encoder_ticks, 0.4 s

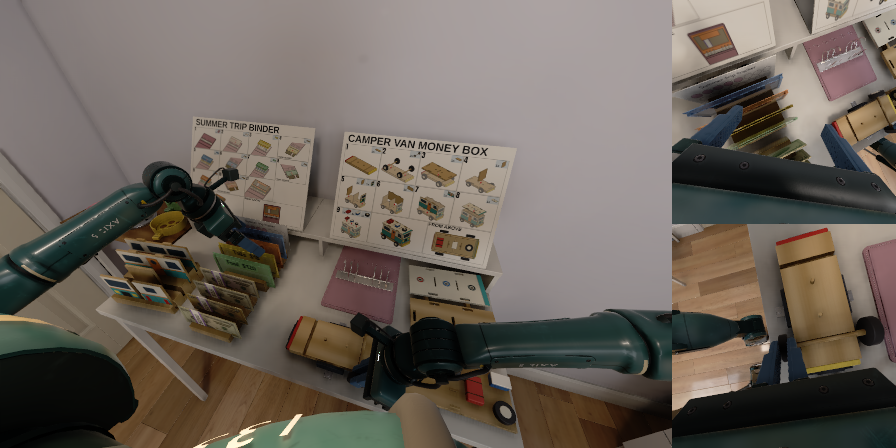R joints 76 25 -112 119 -122 45 14, 300 33 49, 1 46 -89, 100 0 1, 11. L joints 22 66 -14 109 -101 77 -13, 469 346 185, 38 -31 -87, -60 -80 2, 110. Torso joints 393. Base. Head 16 39. Camera 112 24 572, 75 22 -62, 28 -96 0
2918,2337,769,3398,657,2562,2202,11,2298,2799,1883,3286,897,2925,1904,110,393,0,0,2048,2233,2488

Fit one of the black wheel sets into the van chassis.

2902,2334,764,3382,644,2554,2199,0,2299,2798,1882,3284,897,2926,1903,110,392,0,0,2048,2232,2488
